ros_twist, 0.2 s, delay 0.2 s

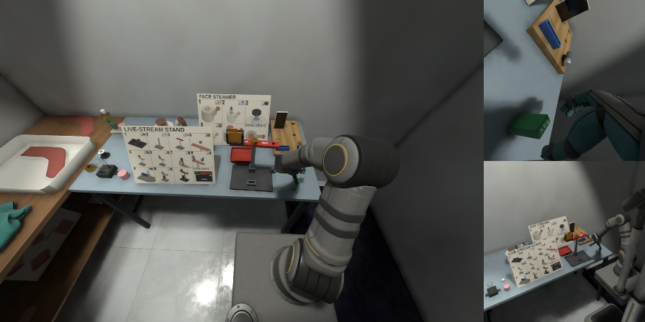R 437 -94 902, -23 -40 -89, 87 -50 0, 58, tips 13 4 105, 20 74 106, 6 74 105. Base. Head 2 52. Camera 15 162 1543, 62 2 -78, 4 -100 0

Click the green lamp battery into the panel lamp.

twist: {linear: {x: 0.002, y: 0.001, z: -0.069}, angular: {x: 0.00, y: 0.00, z: 0.00}}
gripper: {position: 0.052}
thumb: {thumb_x: 0.000, thumb_y: 0.021, thumb_z: 0.000}
index: {index_x: 0.000, index_y: 0.000, index_z: 0.000}
middle: {middle_x: 0.000, middle_y: -0.011, middle_z: 0.000}
cmd_vel: {linear: {x: 0.000, y: 0.000}, angular: {z: 0.00}}
head: {pan: 0.00, tilt: 0.00}
